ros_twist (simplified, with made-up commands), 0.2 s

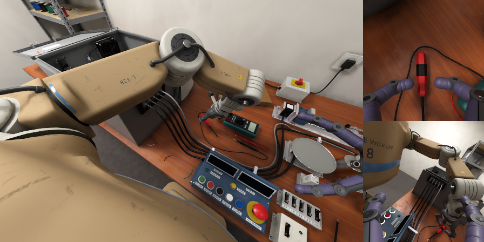R 318 -112 1027, -26 96 -10, 87 28 41, 126, tips 0 -74 146, 0 74 147. L 495 143 778, 25 35 -91, 85 -53 3, 31, tips 0 25 129, 0 -22 130. Camera 96 39 1259, 51 34 -79, 55 -84 0

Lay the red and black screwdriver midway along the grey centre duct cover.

right_twist: {linear: {x: 0.000, y: 0.000, z: 0.000}, angular: {x: 0.00, y: 0.00, z: 0.00}}
right_gripper: {position: 0.126}
right_thumb: {thumb_x: 0.000, thumb_y: 0.000, thumb_z: 0.000}
right_index: {index_x: 0.000, index_y: 0.000, index_z: 0.000}
left_twist: {linear: {x: 0.020, y: 0.034, z: -0.093}, angular: {x: 0.04, y: 0.08, z: 0.00}}
left_gripper: {position: 0.030}
left_thumb: {thumb_x: 0.000, thumb_y: -0.003, thumb_z: -0.003}
left_index: {index_x: 0.000, index_y: 0.006, index_z: 0.000}
